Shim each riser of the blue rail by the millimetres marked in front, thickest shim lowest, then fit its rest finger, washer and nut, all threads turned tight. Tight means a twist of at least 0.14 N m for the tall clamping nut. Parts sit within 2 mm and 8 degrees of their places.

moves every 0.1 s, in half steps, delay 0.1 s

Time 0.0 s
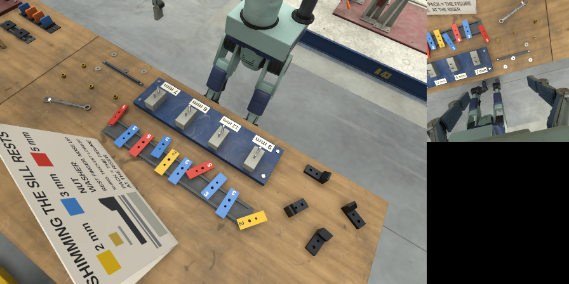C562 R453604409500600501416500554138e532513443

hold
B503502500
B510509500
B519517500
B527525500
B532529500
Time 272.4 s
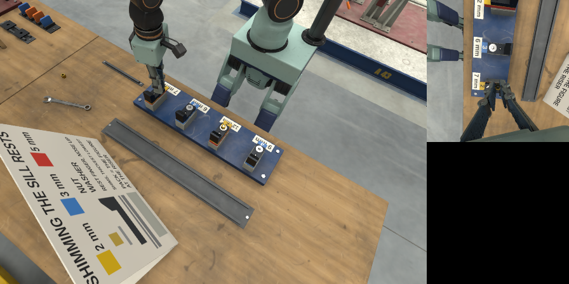C562 R474640368499600500491500400012e524516417

R594516468501450498500
R576522474499458497500
R548522483499474497500
R523518492499488497500
R508510497
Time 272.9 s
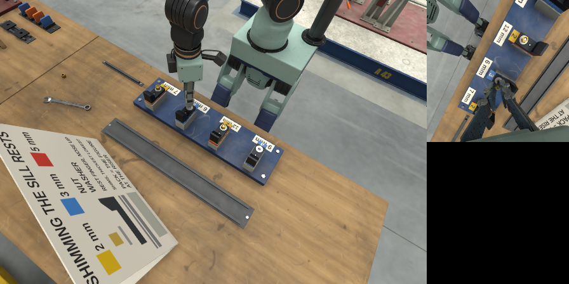C562 R491645362500600500523500403012e528515415

R501504498
hold
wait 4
R500502500
R500504500
R499508502
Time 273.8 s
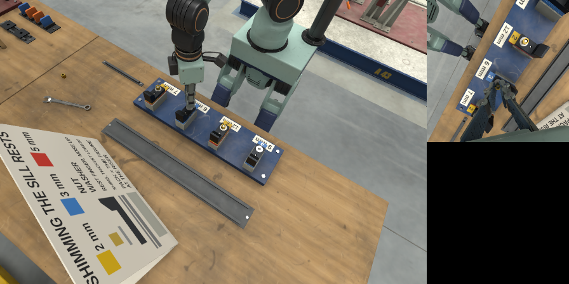C562 R492646362501600500523500403012e527515415

R499510502
R500510500e488504502
R500510500e490504502
R500510500e494504500
R500508500e494502498
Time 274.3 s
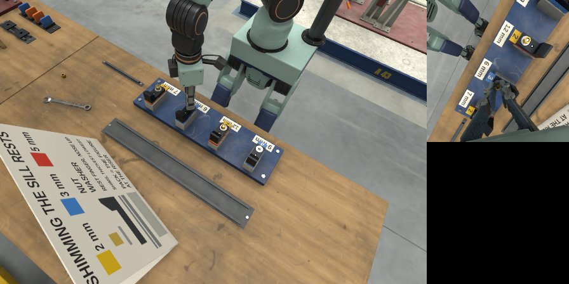C562 R491648362501600500523500403012e525516415

R500506500e496500498
Re498500499
hold
hold
R500502500499548502500
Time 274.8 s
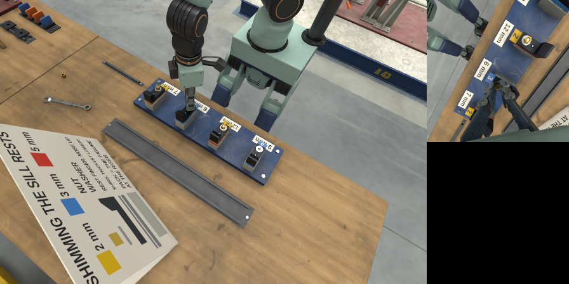C562 R492649362501600500523500403012e524516415

R500502500499598502500
R500502500500618500500
R499502502500622500500
R499502502500622500500
R499502502500622500500
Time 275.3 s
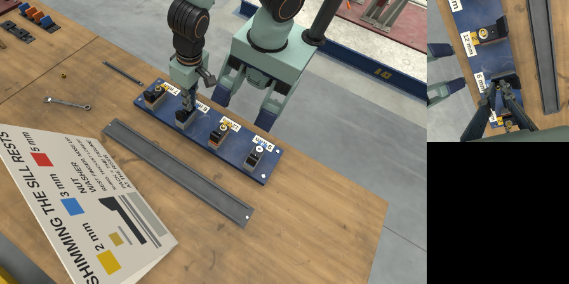C562 R491649362500600500429500430012e529515411

R499502502498620499500
R499502502498620499500
R501502503501618498500
R501502503501620498500
R501502503498622499500
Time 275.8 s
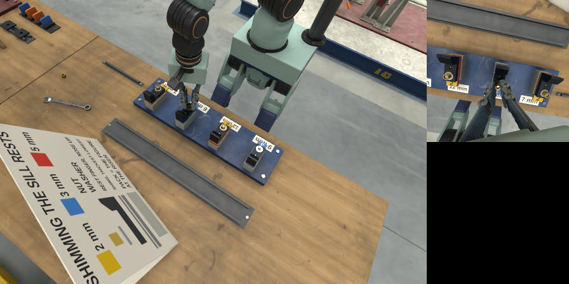C562 R491649362500600500410500544012e532515407

R501502503498620499500
R501502503501620498500
R502502501501620498500
R502502501499622497500
R502502501499620497500
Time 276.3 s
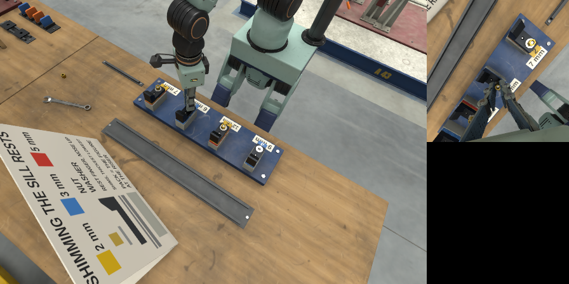C562 R491649362500600500490500600012e535515404

R502502501499620497500
R502502501499620497500
R503502499499620497500
R503502499501620498500
R503502499501620498500
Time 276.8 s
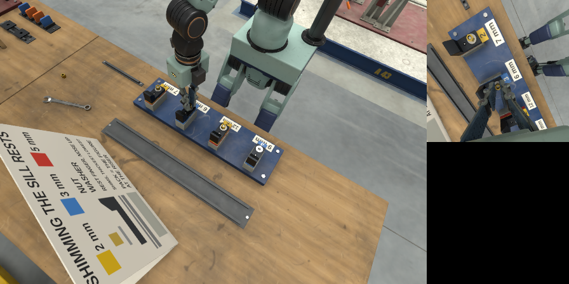C562 R491649362500600500586500551012e538515401

R503502499500618500500
R501502498500620500500
R501502498499614497500
R501502498499570497500
R501502498500524500510
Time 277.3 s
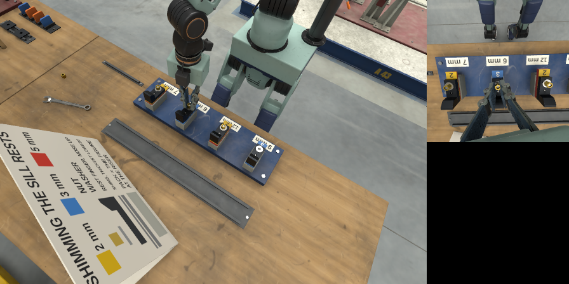C562 R491649363500600500591500459012e542515398

hold
hold
hold
R498500499500492500500
R500500500500452500500
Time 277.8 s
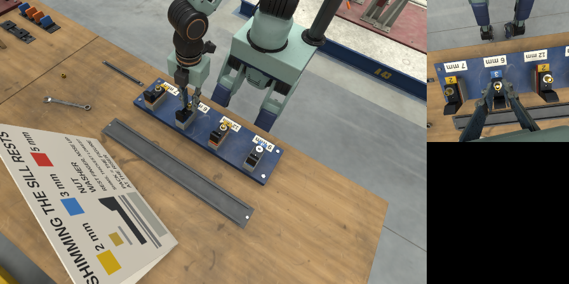C562 R491649362500600500591500459023e542516398

R500500500500408500500
R500498500500386500500
R498498499499384502500
R500498500499384502500
R502498501500384500500
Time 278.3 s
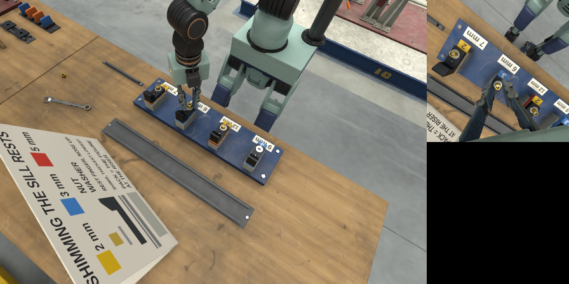C562 R491649362500600500585500553023e539515401

R500500500500382500500
R498500499500384500500
R500498500499384502500
R500498500499384502500
R502500501502382501500
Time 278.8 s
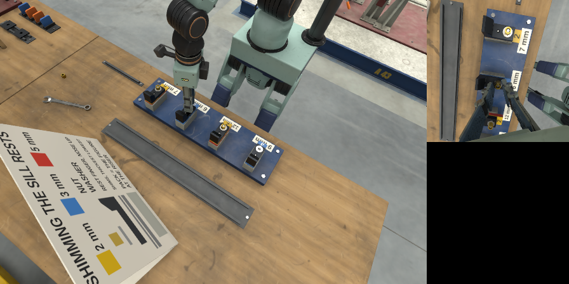C562 R491649362500600499492501600023e536515404

R500500500502382501500
R500500500500384500500
R499498502500386500500
R500500500502384501500e485500515
R500500500502384501500
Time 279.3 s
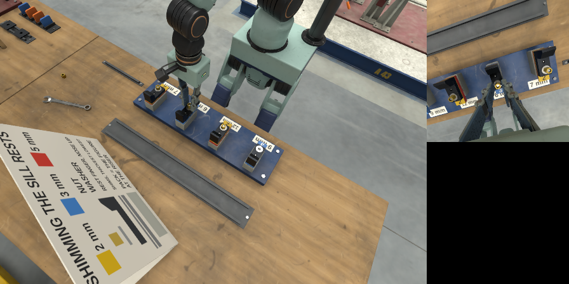C562 R491649362500600500404500528023e533515407

R500500500500384500500
R500498500500384500500
R500498500500384500500
R500500500500384500500
R500500500500384500500
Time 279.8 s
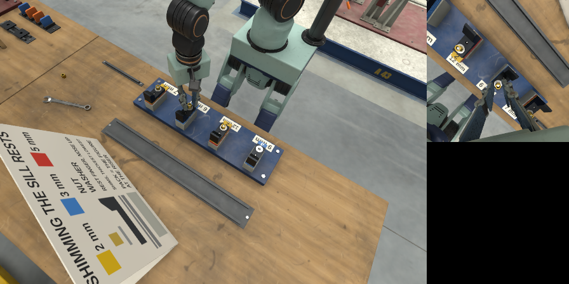C562 R491648362500600500423500436023e530515411

R500498500500384500500
R500498500500384500500
R500500500500392500500
R500500500500432500500
R500500500500474500500
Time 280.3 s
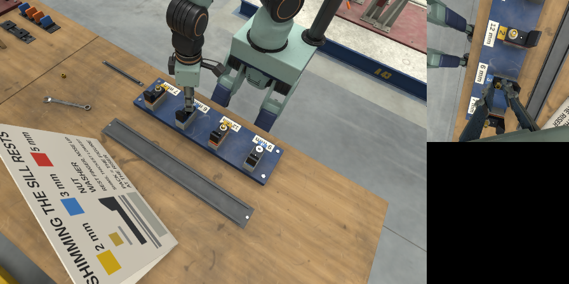C562 R491648362501600500508500400023e526516414

hold
hold
R500500500500502500486
hold
hold
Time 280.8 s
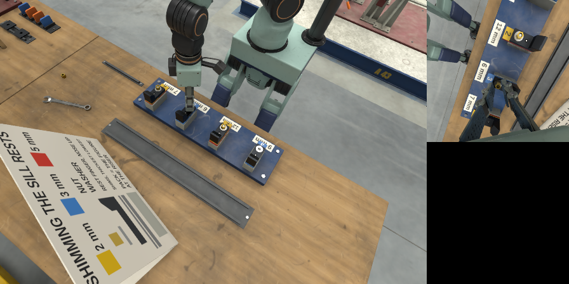C562 R491648362500600500508500400013e526516414

hold
hold
hold
R500500500500508500500
R500500500500548500500
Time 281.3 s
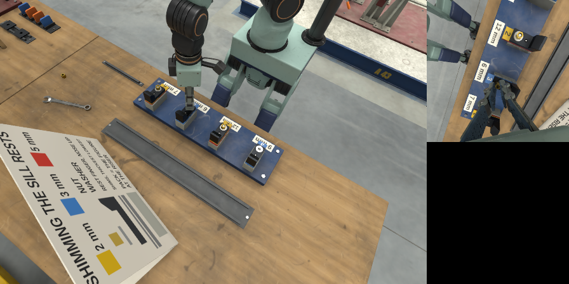C562 R491648362500600500506500400012e526516414

R500500500500592500500
R500500500500612500500
R500500500500614500500
R500500500500618500500
R500500500500616500500
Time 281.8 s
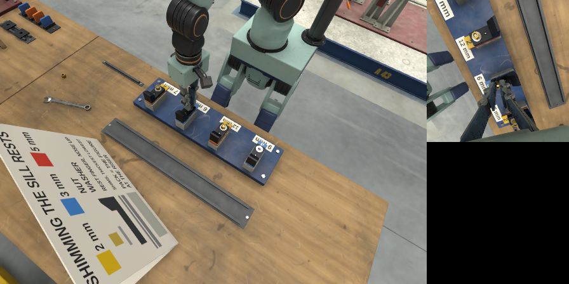C562 R491648362500600500420500440012e530515410

R502500501500616500500
R502500501498618499500
R502500501498616499500
R502500501500616500500
R502500501501616498500
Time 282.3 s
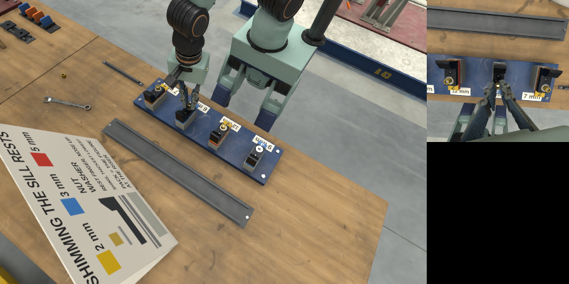C562 R491648362500600500410500543012e533515407

R502500501499616497500
R502500501498616499500
R502500501500616500500
R502500501501616498500
R502500501499616497500
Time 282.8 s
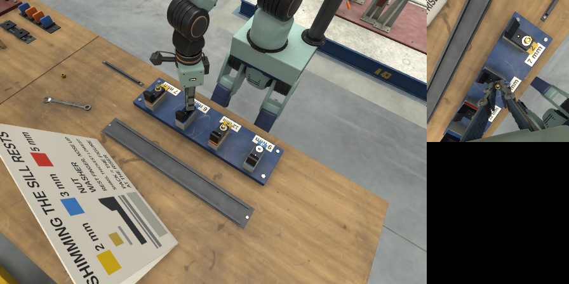C562 R491648362500600500496500600012e536515404

R502500501499616497500
R502500501500616500500
R502500501500616500500
R502500501499616497500
R502500501499618497500
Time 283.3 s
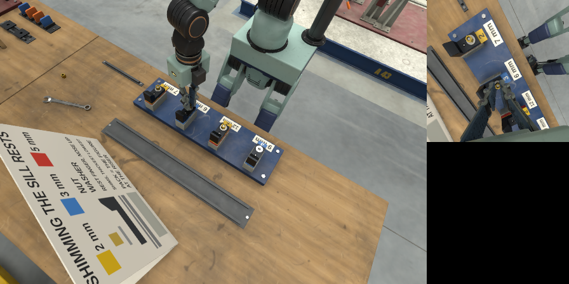C562 R491648362500600500587500550012e539515402

R501500498501618498500
R501500498501616498500
R500500500500608500500
R500500500500570500500
R500500500500524500510
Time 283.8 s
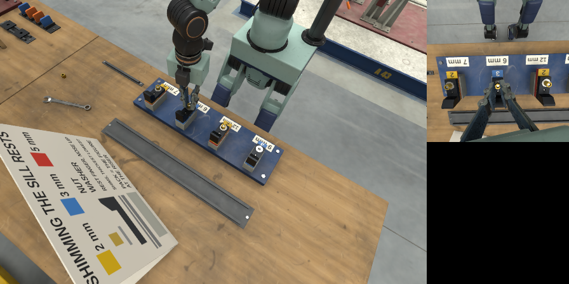C562 R491648362500600500591500458012e542515398

hold
hold
hold
R500500500500492500500
R500500500500452500500
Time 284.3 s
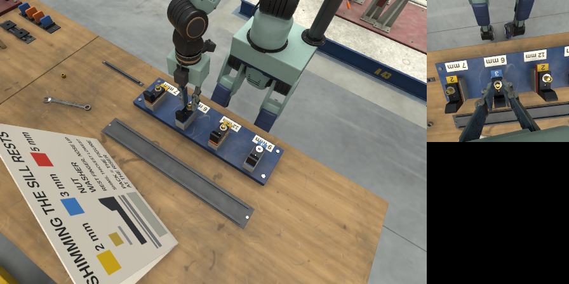C562 R491649362500600500591500459023e542515398

R500500500500408500500
R500500500500388500500
R500500500499384502500
R500500500499382502500
R500500500500382500500
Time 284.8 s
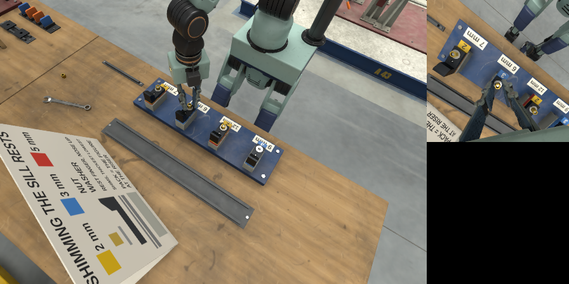C562 R491649362500600500585500553023e539515402

R500500500500384500500
R500500500500384500500
R500500500499384502500
R500500500499382502500e485498515
R500500500502384501500
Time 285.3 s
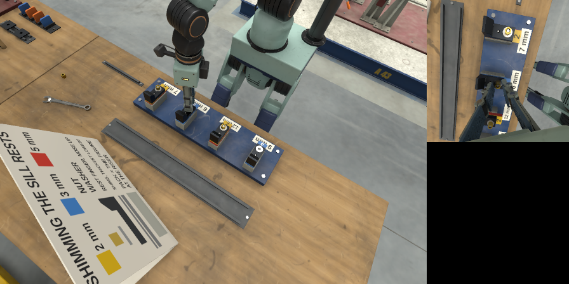C562 R491649362500600500492500600023e536515405

R500500500502384501500
R501500498500384500500
R500500500500384500500
R499500502500382500500
R500500500500382500500
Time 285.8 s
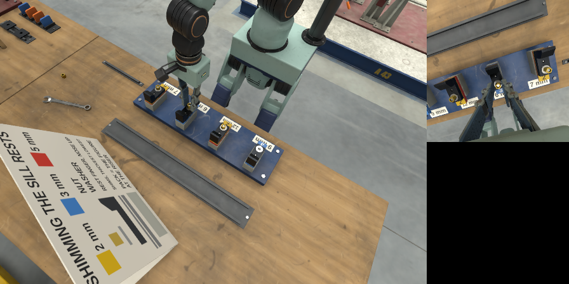C562 R491649362500600500408500539023e533515407

R500500500500384500500
R500500500501384503500
R500500500501384503500
R500500500500384500500
R500500500500386500500
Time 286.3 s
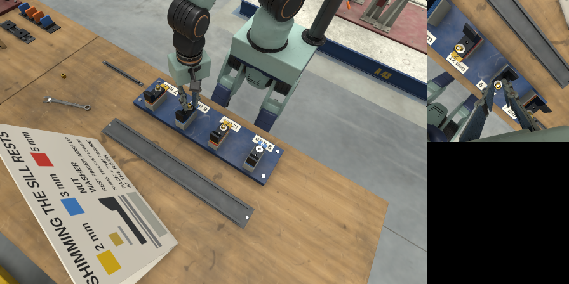C562 R491649362500600500423500436023e530515410

R500500500500384500500
R500500500502384501500e481504518
R500500500502392501500
R499500502500432500500
hold
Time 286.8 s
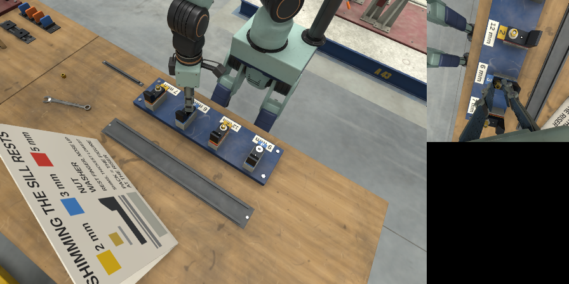C562 R491648362500600500506500400023e526516414

R500500500500496500500
hold
R500500500500500500486
hold
hold
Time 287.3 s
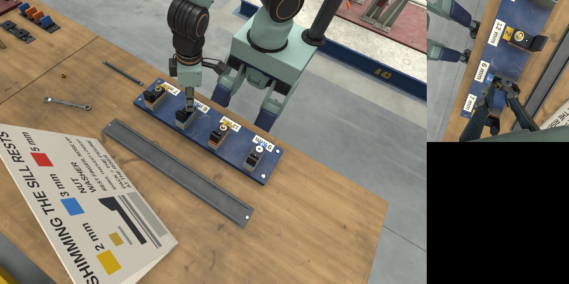C562 R491648362500600500508500400013e526516414

R500500500
hold
hold
R500500500500508500500
R500500500500550500500
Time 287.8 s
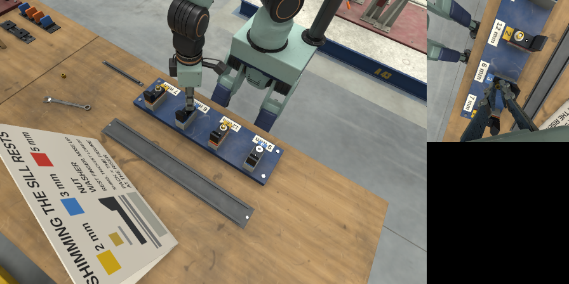C562 R491648362500600500506500400012e526516414

R500500500500592500500
R500500500498612499500
R500500500498616499500
R500500500500616500500
R500500500500614500500
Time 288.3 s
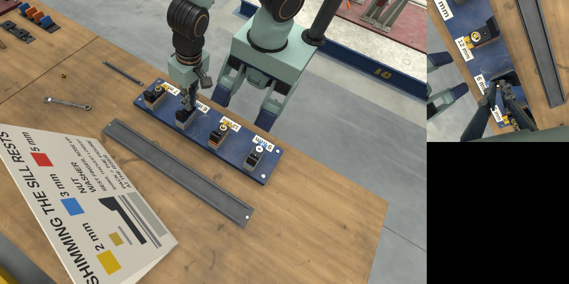C562 R491649362500600500420500440012e530515411

R500500500498616499500
R502500501498616499500
R502500501499618497500
R502500501501614498500
R502500501501616498500
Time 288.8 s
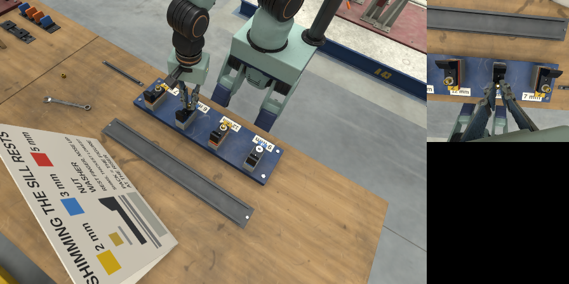C562 R491649362500600500410500543012e533515408

R502500501501618498500
R502500501498616499500
R502500501498616499500
R502500501499616497500
R502500501499616497500
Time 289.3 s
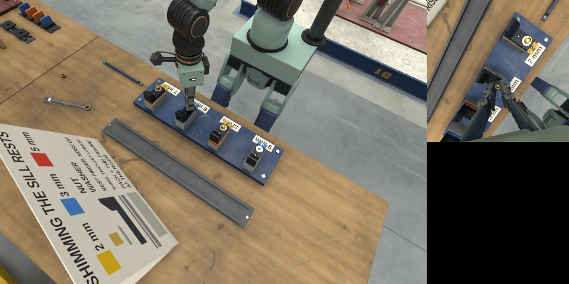C562 R491649362500600500496500600012e536515405

R502500501501616498500
R502500501501614498500
R503500499498616499500
R503500499500618500500
R503500499501616498500
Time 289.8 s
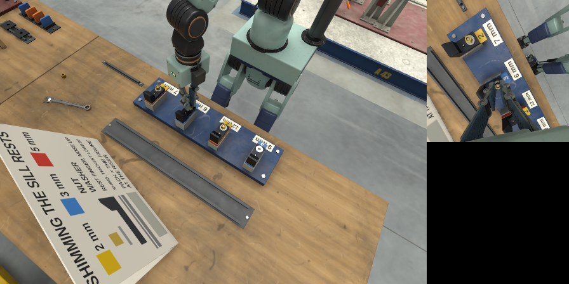C562 R491649362500600500587500549012e539515401

R503500499499616497500
R501500498498614499500
R501500498500608500500
R501500498500568500500
R500500500500524500510
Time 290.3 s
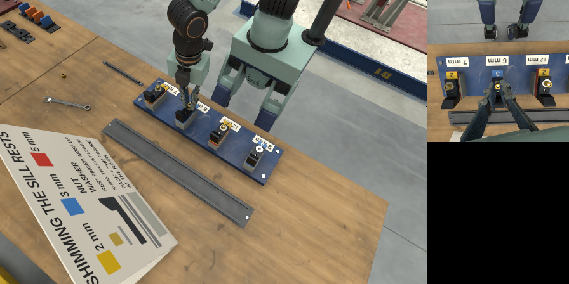C562 R491649362500600500591500459012e542515398

hold
hold
hold
R500500500500492500500
R500500500500452500500
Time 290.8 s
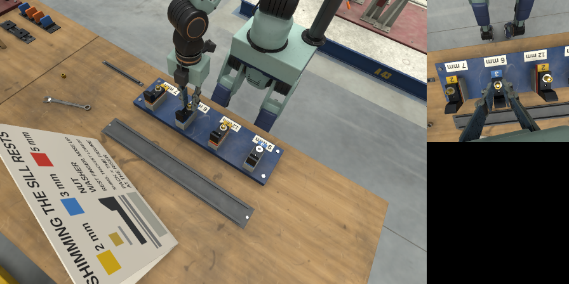C562 R491649362500600500591500459023e542515398

R500500500500408500500
R498500499500386500500
R501500498499384502500
R500500500499384502500
R500498500500382500500
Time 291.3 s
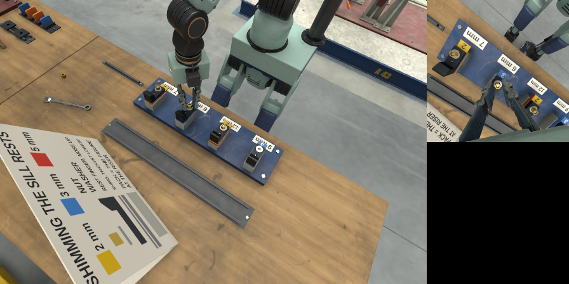C562 R491649362500600500585500553023e539515402

R500500500502382501500
R500500500502382501500
R502500501500384500500
R500500500500384500500
R500500500500384500500
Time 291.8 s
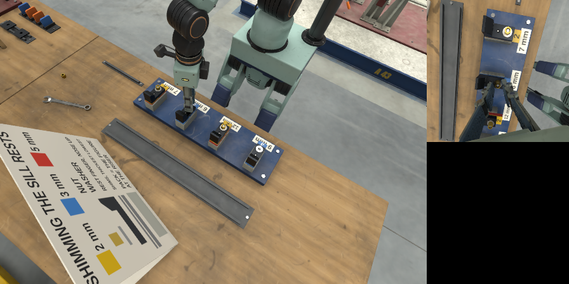C562 R491649362500600500492500600023e536515404

R500500500500382500500
R500500500500382500500
R500500500500384500500
R500500500500384500500
R500500500499384502500e485500515
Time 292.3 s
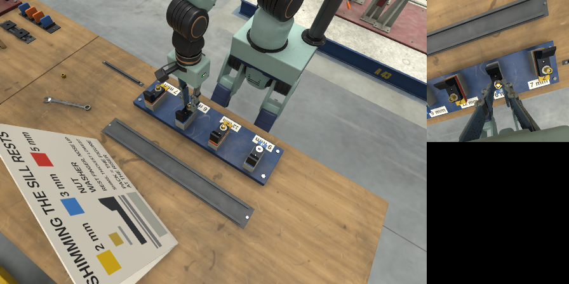C562 R491649362500600500408500538023e533515407

R500500500499384502500
R499500502502384501500
R500502500502384501500
R500500500500384500500
R500500500500382500500
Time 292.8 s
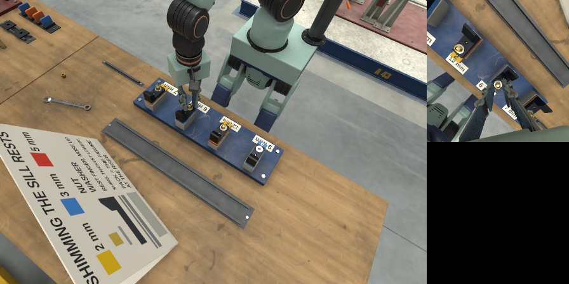C562 R491649362500600500423500436023e529515411

R500500500500384500500
R500500500502384501500
R500500500502392501500
R500500500500432500500
hold
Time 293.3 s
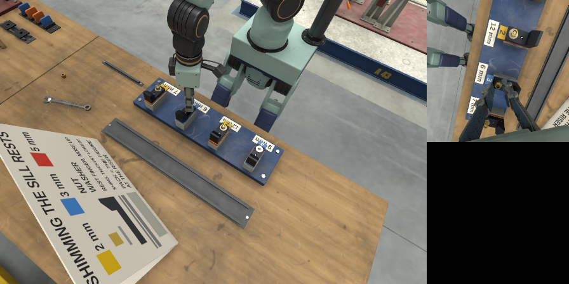C562 R491649362500600500507500400023e526516413

hold
R500500500500500500500
hold
R500500500500500500486
hold
hold
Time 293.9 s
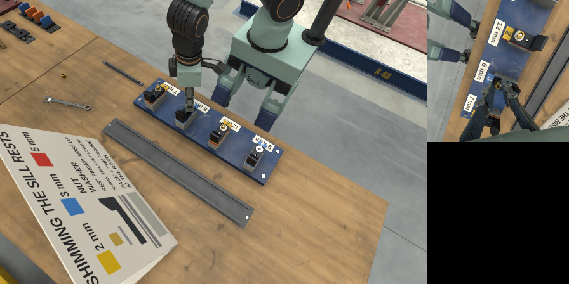C562 R491649362500600500508500400013e526516414

hold
R500500500500508500500
R500500500500550500500
R502500501500592500500
R502500501498612499500
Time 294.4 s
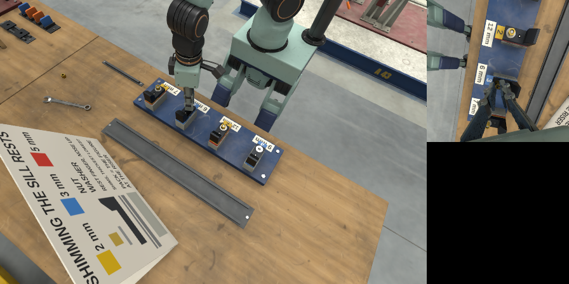C562 R491649362500600500473500404012e527515412

R502500501498616499500
R502500501500616500500
R502500501500614500500
R502500501500618500500
R502500501499618497500
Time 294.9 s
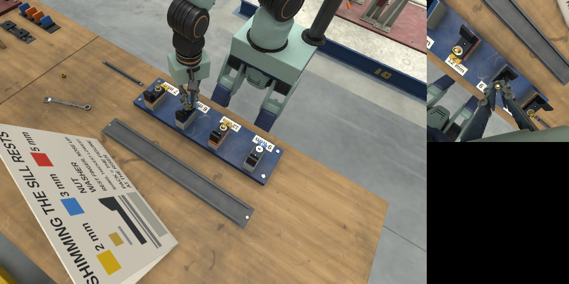C562 R491649362500600500402500479012e531515409

R502500501499616497500
R502500501500616500500
R502500501501616498500
R502500501499616497500
R502500501499616497500
